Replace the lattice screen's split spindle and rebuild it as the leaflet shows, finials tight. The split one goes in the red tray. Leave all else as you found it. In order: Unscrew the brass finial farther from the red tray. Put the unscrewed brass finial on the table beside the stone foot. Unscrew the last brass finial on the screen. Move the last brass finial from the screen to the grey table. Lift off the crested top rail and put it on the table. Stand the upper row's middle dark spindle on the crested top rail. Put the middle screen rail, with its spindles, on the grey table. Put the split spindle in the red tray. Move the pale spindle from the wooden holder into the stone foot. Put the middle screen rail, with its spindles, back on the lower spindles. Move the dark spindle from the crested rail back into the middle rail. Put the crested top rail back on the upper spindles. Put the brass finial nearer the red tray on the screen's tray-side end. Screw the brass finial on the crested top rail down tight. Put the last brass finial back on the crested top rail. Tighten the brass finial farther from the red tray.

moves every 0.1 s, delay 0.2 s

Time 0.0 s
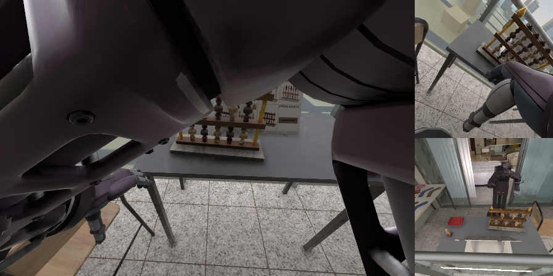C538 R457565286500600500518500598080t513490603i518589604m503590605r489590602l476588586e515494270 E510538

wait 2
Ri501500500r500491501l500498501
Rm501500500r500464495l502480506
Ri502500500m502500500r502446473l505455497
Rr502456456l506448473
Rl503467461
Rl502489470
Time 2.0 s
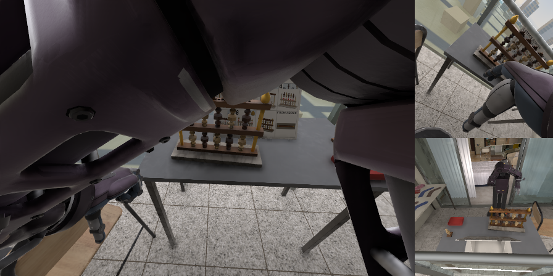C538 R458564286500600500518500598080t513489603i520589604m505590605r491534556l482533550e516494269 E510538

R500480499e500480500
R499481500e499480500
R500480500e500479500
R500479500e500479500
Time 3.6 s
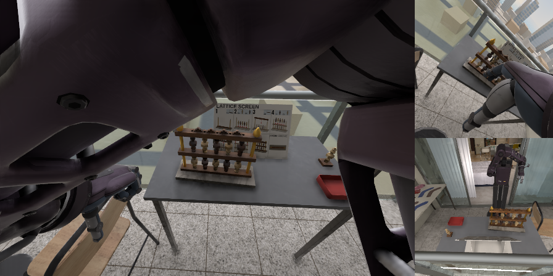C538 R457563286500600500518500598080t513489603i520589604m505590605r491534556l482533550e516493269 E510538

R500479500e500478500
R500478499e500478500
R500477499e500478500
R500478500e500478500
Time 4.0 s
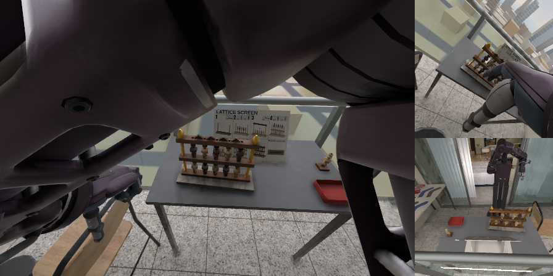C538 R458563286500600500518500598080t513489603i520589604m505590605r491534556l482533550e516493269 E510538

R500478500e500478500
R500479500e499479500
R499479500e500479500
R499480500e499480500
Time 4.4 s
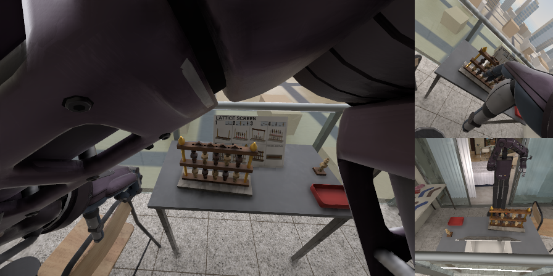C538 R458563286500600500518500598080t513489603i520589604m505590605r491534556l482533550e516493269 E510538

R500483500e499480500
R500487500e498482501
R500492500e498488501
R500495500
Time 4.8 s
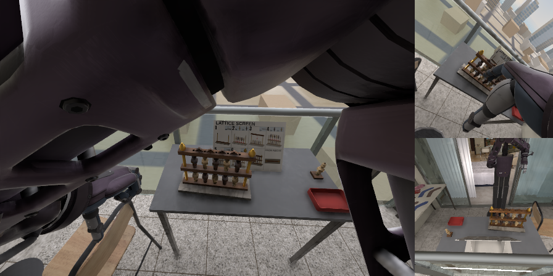C538 R457563286500600500518500598080t513489603i520589604m505590605r491534556l482533550e516492269 E510538

hold
hold
hold
hold
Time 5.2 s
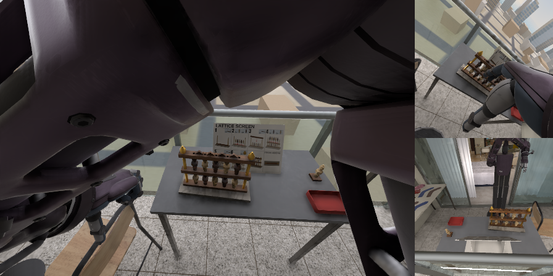C538 R458565286500600500518500598080t513489603i520589604m505590605r491534556l482533550e515494270 E510538

B501500502
B507502509
B516505522
B527509537
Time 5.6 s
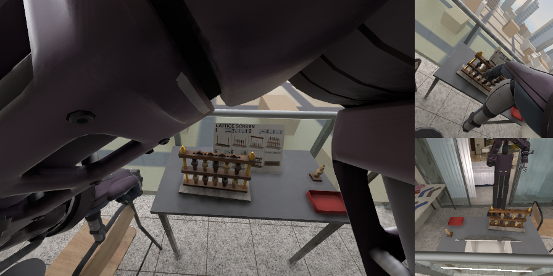C538 R458565286500600500518500598080t513489603i520589604m505590605r491534556l482533550e516494270 E510538

B536512550
B543515561
R498501503 B548518569
B552519573
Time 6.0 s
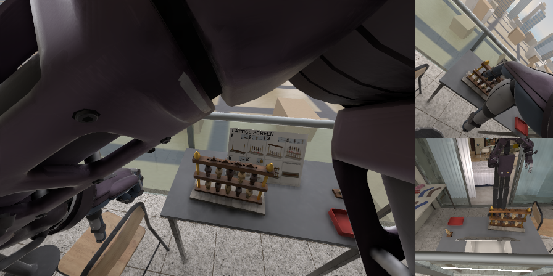C538 R458565287500600500518500598080t513489603i520589604m505590605r491534556l482533550e517494268 E510538

B553520574
B552519573
B549518569
B543516561
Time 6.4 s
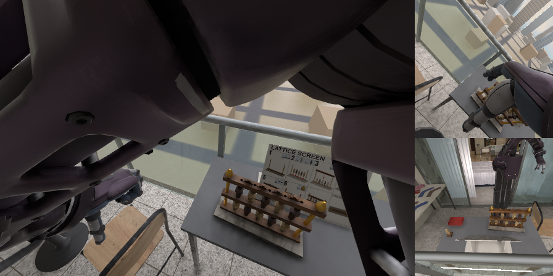C538 R457565286500600500518500598080t513489603i520589604m505590605r491534556l482533550e517494266 E510538

B537513552
B528509539
B518506526
B508503512
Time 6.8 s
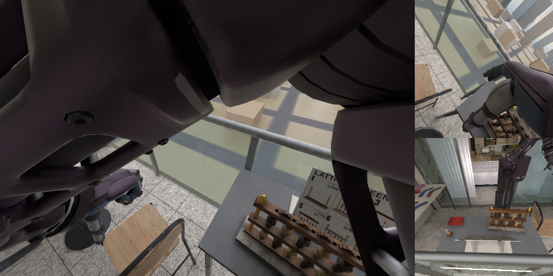C538 R457565286500600500518500598080t513489603i520589604m505590605r491534556l482533550e515494268 E510538

hold
hold
hold
hold
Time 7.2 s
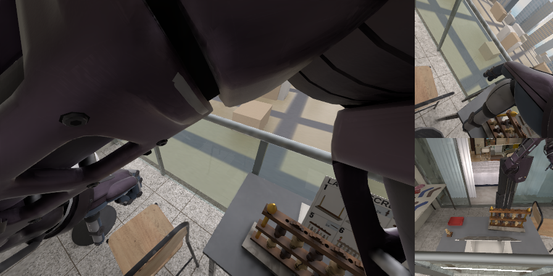C538 R457565285500600500518500598080t513489603i520589604m505590605r491534556l482533550e515494269 E510538

hold
hold
hold
hold
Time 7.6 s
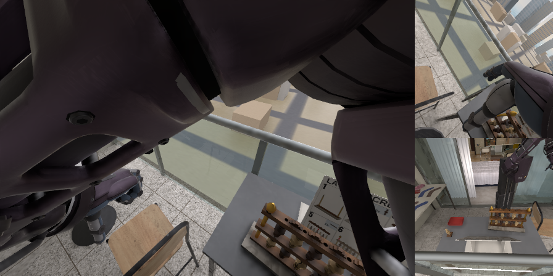C538 R457565286500600500518500598080t513489603i520589604m505590605r491534556l482533550e515494269 E510538

R510504504498508503500t500510501i500487501m500489500e505494494
R520508511496519507500t500512501i500485501m500488500e511492495
R532512515494530512500t500513501i500487500m500488500e522498507
R540515517492539515500t500512500i500489500m500488500e531504517
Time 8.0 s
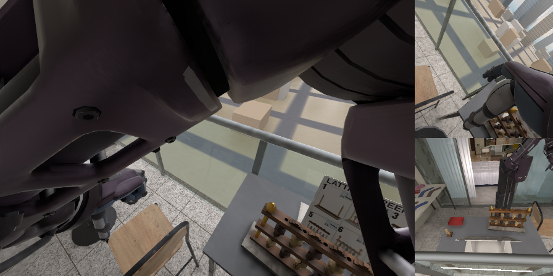C538 R459565287499600499522501598080t513491604i520586605m505587605r491534556l482533550e516493269 E510538

R543516516491544516500t500511500i500495500m500489500e537509521
R540515512491545517500t500505500i500495500m500495500e542516526
R535515508491546517500t500504500i500497500m500496500e540513519
R531514505491546517500t501513499i500493500m500494499r500500499l501500499e535506507
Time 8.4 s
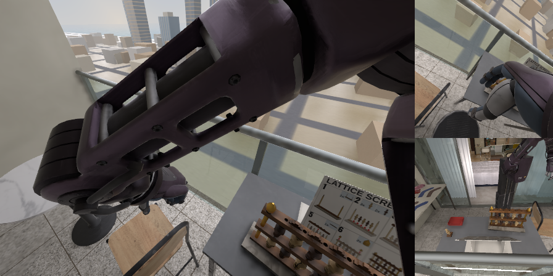C538 R475572293473596496571523566047t513509605i520569605m505569605r491534556l482533550e528494274 E510538

R527512502491546517500t500502500i500499500m500498500r501500500l501500500e533504502
R523510500491545516500t501518497i499491499m500490498r500500499l500500499e535509504
R519510501490546515500t499495500i500502500m500502500r500500501l500500501
R515509501490546515500r499500500
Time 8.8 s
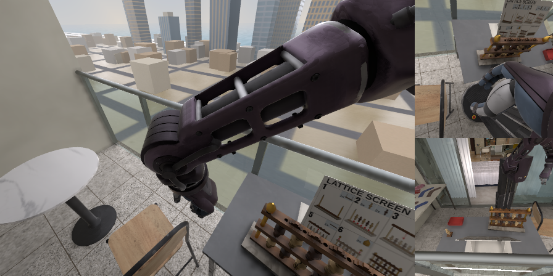C538 R486577296452587508587547513035t513517604i520564605m505565605r492534555l482533550e545498279 E510538

R512507501490546515500
R510506501490546515500
R509506502489546515500e522502493
R507505503488545514500r501500500e518500491
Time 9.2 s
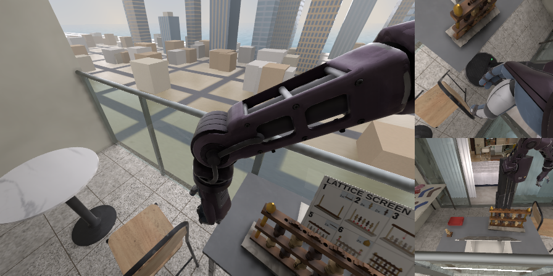C538 R494581297447577535556563446041t512513604i520566605m505567605r491534556l482533550e557501279 E510538

R505503505488545514500
R504503507488546514500
R504503508487546514500
R504503509487545514500
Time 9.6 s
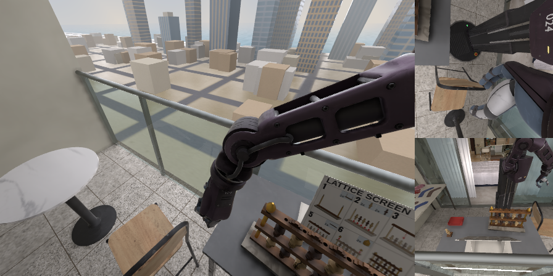C538 R497582299458574552503559419042t512512604i520566605m505567605r492534556l482533550e565502276 E510538

R504502511486545514500
R505502513486546514500
R506502515486545513500
R506503516486545514500
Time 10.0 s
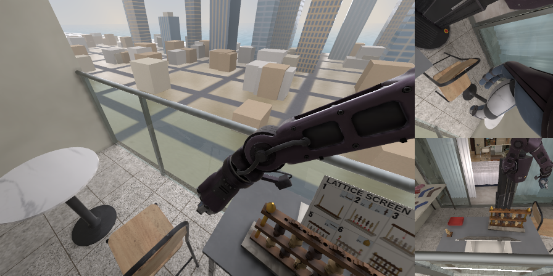C538 R501584304484580557432533435042t512512604i520566605m505567605r492534556l482533550e568500272 E510538

R508503517486545514500
R510503517486544514500
R511504516487541513500
R510504515489537511500e497499502
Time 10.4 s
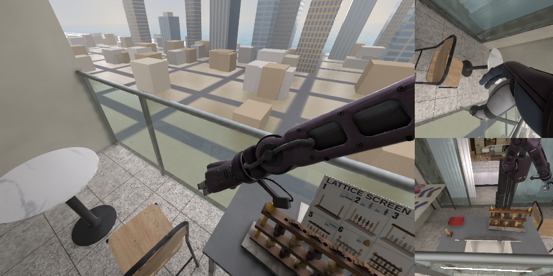C538 R505585311501590544401507488042t512512604i520566605m505567605r492534556l482533550e567498270 E510538

R511505515490538511500e502503503
R515506517489542512500e508508505
R518508517488544513500e510510505
R521508516488546513500e510510505
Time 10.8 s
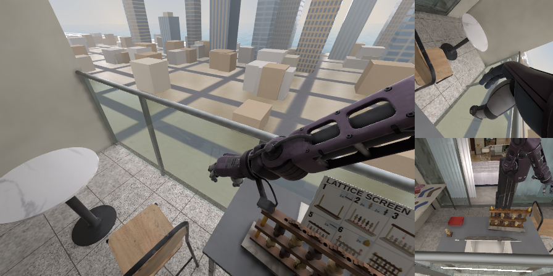C538 R510588317504596526411492545042t512512604i520566605m505567605r492534556l482533550e567498271 E510538

R522509514489547512500e517518507
R523510513490548512500e528529509
R525512510490548511500e535540510
R528513506491547509500e534546510
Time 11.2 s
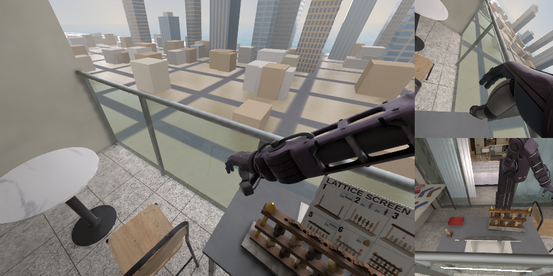C538 R520592324497600508461491592042t512512604i520566605m505567605r492534556l482533550e572503273 E510538

R529513502492548507500e527545510
R528513498492549506500
R527513493493550504500e496508509
R525512488493550501500e484491509
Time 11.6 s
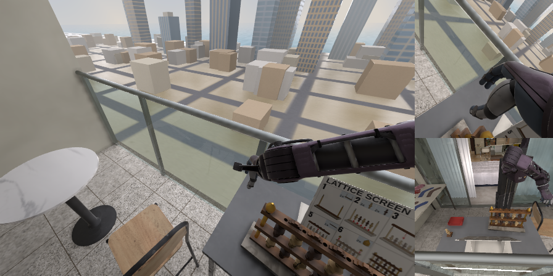C538 R531597325486599501530504595042t512512604i520566605m505567605r492534556l482533550e585521277 E510538

R523510483493549498500e474481510
R521508478493548496500e465473509
R517505478494542494500e465475508
R512502480495533494500e469481506
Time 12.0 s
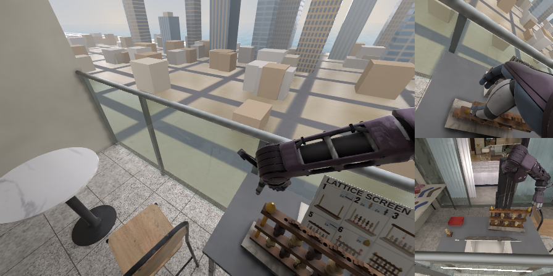C538 R543602320485599501585513551042t512512604i520566605m505567605r492534556l482533550e580520281 E510538

R506500487497522495500e480489504
R502499494
R500499498499503499500
hold
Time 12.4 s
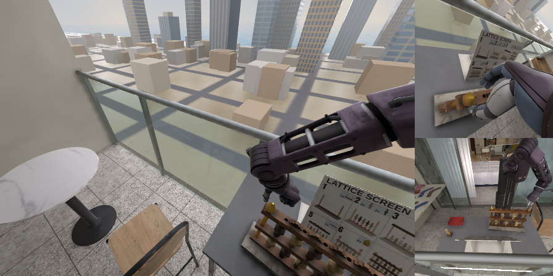C538 R548603312492600500599508510042t512512604i520566605m505567605r492534556l482533550e569512283 E510538

hold
E493505
E471520
E441539
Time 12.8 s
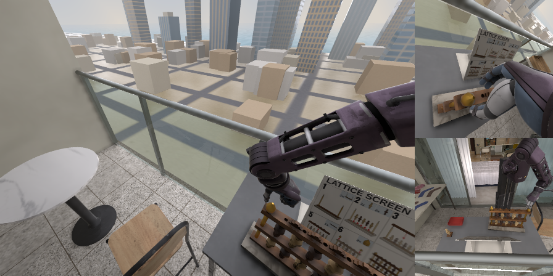C538 R548603312492600499599508509042t512512604i520566605m505567605r492534556l482533550e568512283 E510538

E417555
E413558
E431546
hold
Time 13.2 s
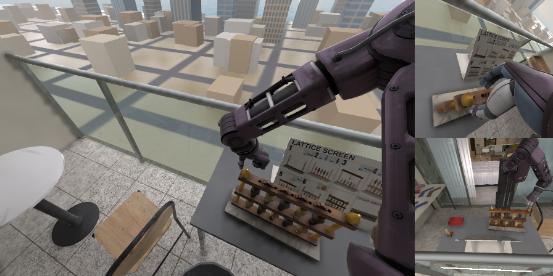C547 R526600324493600497594508533042t512512604i520566605m505567605r492534556l482533550e553509301 E496547

hold
hold
hold
hold
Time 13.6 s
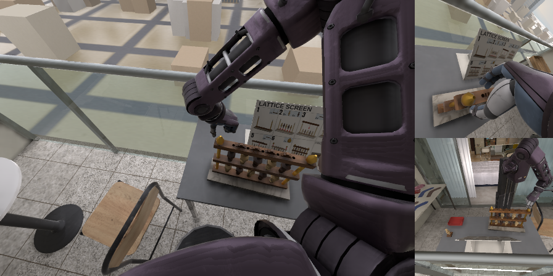C554 R508598330493600496586508550042t512512604i520566605m505567605r492534556l482533550e539507312 E486554

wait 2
R499512500
R498525500
R498529500
R498524500501499500500
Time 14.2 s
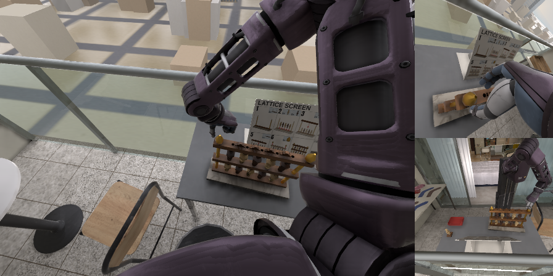C554 R508601330493600496586508551042t512512604i520566605m505567605r492534556l482533550e538508314 E485554

R499514499
R500505498
hold
hold
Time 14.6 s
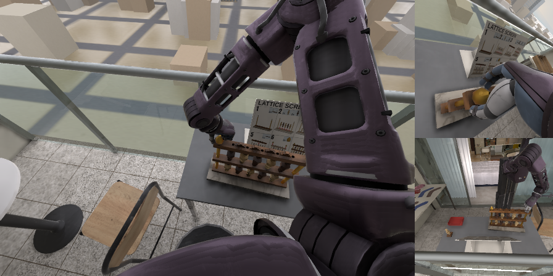C554 R508610330493600496585508551042t512512604i520566605m505567605r492534556l482533550e535515317 E485554

hold
hold
R498499499
R498498498
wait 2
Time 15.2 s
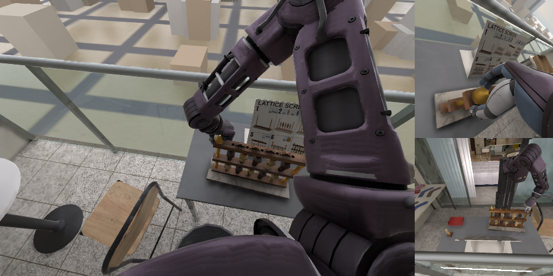C554 R507610330493600496585508551042t512512604i520566605m505567605r492534556l482533550e535515317 E485554

hold
Rt500512500i500489500m500489500
hold
Rt500505500i500497500m500495500
Rt502515496i499493498m500494498r500500499l500500499
Rt504534485i498483494m499484493r500500497l500500498
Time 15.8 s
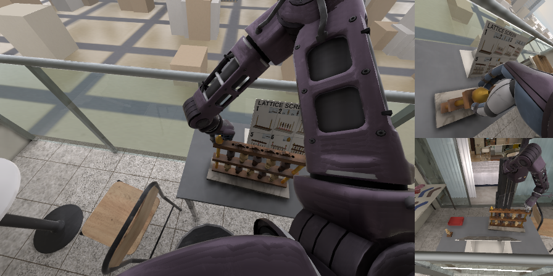C554 R507609330493600496585508551026t512520605i520558606m505559605r492534556l482533550e535515317 E485554

Rt508548468i497473488m499475487
R499500499500488500500t506542474i497477490m499478489l501500498
R500500499499465500500t504536480i498480492m500480491r500500498l501500498e517499499
R500500499499448500500t503537479i498480492m499479490r500500498e536505500
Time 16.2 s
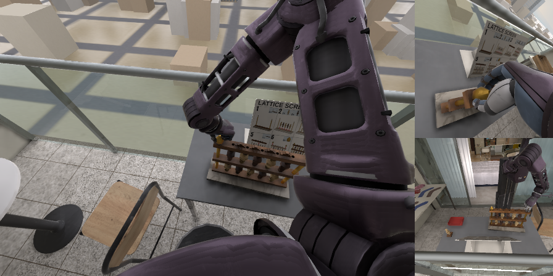C554 R507610330493600496585508551020t513524604i520555605m505557604r492534554l482533549e535515317 E485554

R499500499500443501500t502532484i499484494m498483493r500500498l500500498e554517501
R499500499500442501500t501529487i498486495m501486494r499500498l500500498e570531498
R500500498500442501500t499526489i500486496m505488495r499500498e578541490
R499500499500442501500t498523491i498489497m502489496r500500498l500500498e574545481
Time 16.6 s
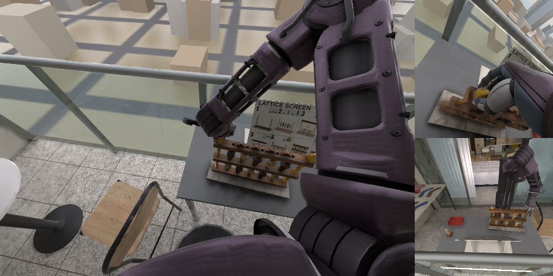C554 R507610330497600493547508588017t515525604i519555605m500555604r492534552l483533547e548517318 E485554

R499500499500443500500t497519494i498491498m502492497r500501498e564542475
R499500499500446500500t496513496i499495498m501494498l500501498
R500501499500449501500t497510497i500496499m501496499
R499501499500452501500t498509497i500497499m500496499r500501499
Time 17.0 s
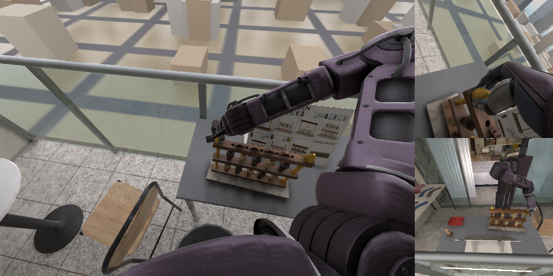C554 R507610329504600492457509590019t513523604i520554605m504556605r492534549l482533544e576534311 E485554

R499500500500458501500t499514496i499495499m500493498l500501499e498484497
R499500501500464501500t501522492i498491497m500489496r500501499l500501500e499497500
R499500502500466501500t503532486i497486495m500484493e504514501
R499500501500464500500t503533485e507530502
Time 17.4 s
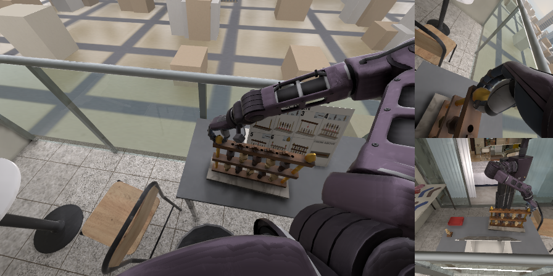C554 R507609329508600497409509542020t511523604i520554605m505557605r492535548l482534543e581530307 E485554

R499500501499457500500t503534485i498485495m499484493e501534506
R499500501499451500500t502532486i498486495
R498500501499445500500t502530487i498487495m499485494
R498500501499442500500t501525491i498490497m500488496e471507520
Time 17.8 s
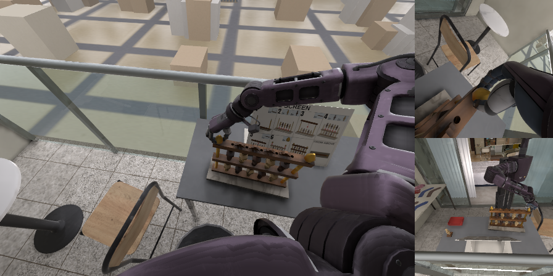C554 R507610330509600502401509489019t512524604i520554605m506557605r492536547l482535543e582540309 E485554

R498500501499442500500t500520493i499492498m500490497e465501521
R497500500500441500500t500516495i499494499m500492498e460490520
R497500500500441500500t499513496i499494498m500493498e453476518
R497500500500442500500t498511497i499496499m500495498e450470514
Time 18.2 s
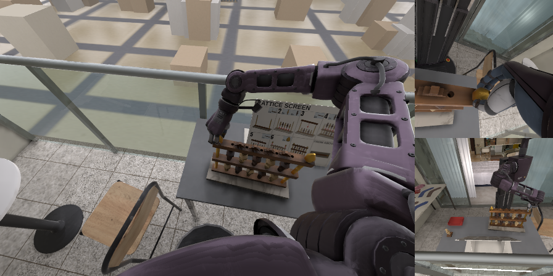C554 R508609330505600507440509420019t512524604i520554605m506557605r492536547l482535543e571544316 E485554

R497500500500442499500t498510498e449469509
R497500499500441499500t498514496i499494499m499493498e450469504
R497500499500441499500t499522492i498490497m499489496e455470499
R498500499500447499500t500523491i498489496m499488496e467478497
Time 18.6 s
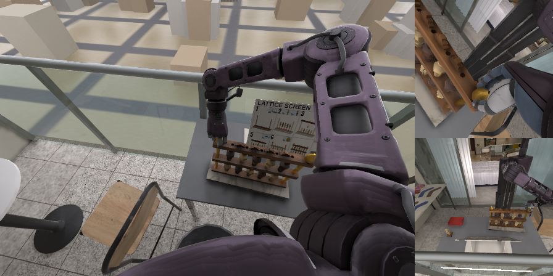C554 R508610330498600509520509402020t513523604i520555605m506557605r492536547l482535543e551533321 E485554

R498500499499468499500t499522492m500489496
R498500498499488500500i498490497
Rt500523491i498489496m500487495
hold
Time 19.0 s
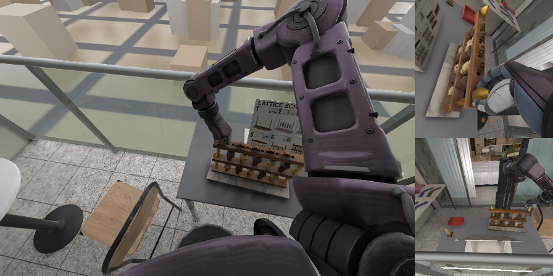C554 R508609330494600506577508437019t513524604i520554605m505557605r492536547l482535543e538524321 E485554

Rt500516495i499493498m500491497
R498500497500501500500t500505499i500498500m500497499
R498500497500502500500t500499500i500501500m500501500
R498500497500503500500t500497500i500503500m500503500
R498500497500509500500t500494500i499506500m500505500
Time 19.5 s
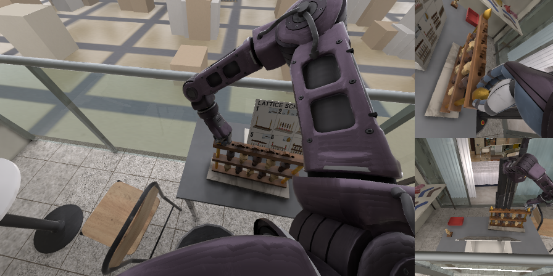C554 R508609330493600504580508440020t513523604i521555605m506557605r492536547l482535543e538524321 E485554

R498499497500528500500t499492500i499508500m500508500r500498502l500500502e508502500
R499499498501547500500i499507500m500504500r500499505l500498504
R500500499500556500500t500497500i500503500m500501500r500499504l500499503
R500500499500558500500l501499504e538514498
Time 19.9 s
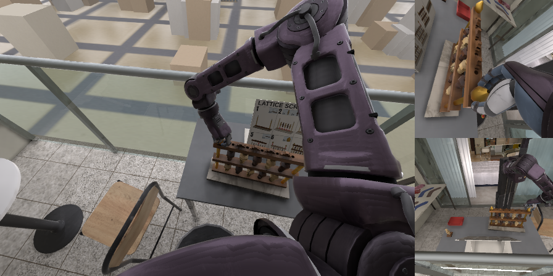C554 R508609330494600506566508426031t513517604i520561605m506563605r492535548l482535543e540525321 E485554

R499499498500558500500t500501500r500500502l501499503e547521495
R498499497500559500500e554527490
R499500498500558500500r500500502e554528485
R499500499500558500500r500500502l500500501e549520481
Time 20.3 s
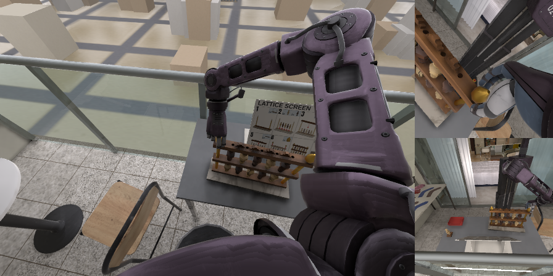C554 R508610330501600508490508401037t513514604i520564605m506564605r492534552l482533548e555531320 E485554

R498499499500558501500e542511479
R498499499500557501500r500500502e537505478
R498499499501552500500
R498499499501548500500
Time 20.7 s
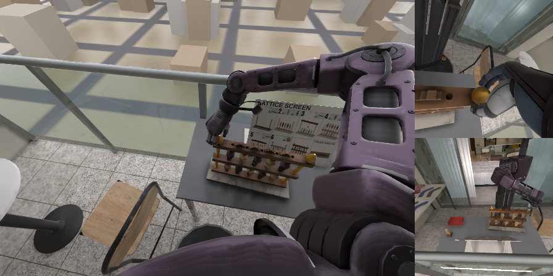C554 R508610329507600505426509434036t512515604i520564605m506564605r492534554l482533550e574539313 E485554

R498499498500544501500e513492488
R498499498500541501500e513506490
R499500499500540500500e511516493
R499500500500543500500
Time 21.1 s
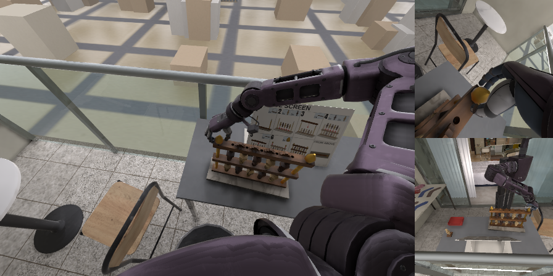C554 R507610330509600499401509509036t512515604i520564605m506564605r492534556l482533550e582536307 E485554

R499499501500546500500
R498499501501549500500
R498500501501554500500
R498500501500558500500e466497524
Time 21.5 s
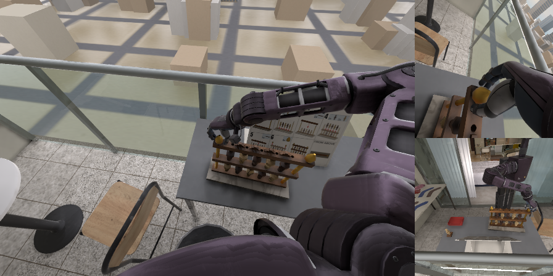C554 R507609329507600494424509565036t512515604i520564605m506564605r492534556l482533550e585541306 E485554

R498500500500558500500e451475528
R499499500500558499500e437456525
R500499500500558498500e432451518
R501499500501553498500e440460510
